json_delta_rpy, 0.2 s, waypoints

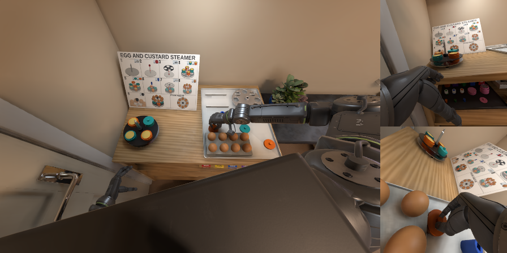R 416 -231 26, 0 -1 -100, 72 70 0, 3, tips 13 26 104, 14 48 105, 6 36 61, -8 34 54, -18 33 49. L 265 216 8, 27 -57 -78, -96 -9 -27, 81, tips 13 10 103, 18 -89 104, 3 -90 105, -11 -90 102, -24 -88 86. Base. Head -15 60. Camera 115 -18 632, 48 -13 -87, -26 -97 0

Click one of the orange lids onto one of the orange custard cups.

{"right": {"position": {"x": 0.9, "y": 0.6, "z": 5.4}, "grip": 0.00, "thumb": {"thumb_x": 0.7, "thumb_y": 11.4, "thumb_z": -3.6}, "index": {"index_x": 2.0, "index_y": -12.0, "index_z": -4.0}, "middle": {"middle_x": 0.0, "middle_y": 0.0, "middle_z": -3.0}, "ring": {"ring_x": 0.0, "ring_y": 0.0, "ring_z": -1.8}, "little": {"little_x": 1.1, "little_y": 0.0, "little_z": -1.2}}, "left": {"rotation": {"roll": -0.1, "pitch": 0.0, "yaw": 0.0}}, "base": {"forward": -0.2, "left": 0.1, "turn_left": 0.0}}
